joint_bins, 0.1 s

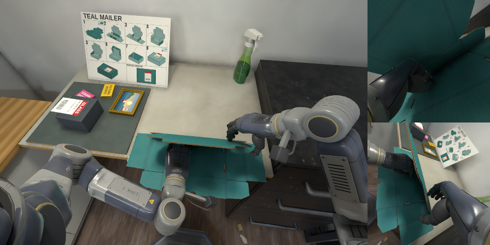R joints 50 44 -58 122 61 -98 -7, 393 -124 1027, 0 -1 -100, 61 79 -1, 60, tips 15 9 124, 20 83 126, 4 85 125, -12 85 122, -28 86 109. L joints 33 45 -132 113 -41 -102 104, 399 47 914, 63 2 -78, -78 -2 -63, 0, tips 13 -47 121, 22 -51 126, 4 -51 127, -12 -47 122, -28 -88 109. Torso joints 620. Base. Head 8 52. Camera 105 10 1475, 61 9 -79, 14 -99 0

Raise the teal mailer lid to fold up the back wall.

128 128 126 127 129 128 122 160 128 128 128 128 128 128 128 128 128 128 128 128 128 128 128 128 128 128 128 128 128 128 0 128 128 128 128 128 128 128 128 128 128 128 128 128 128 128 128 128 128 128 128 128
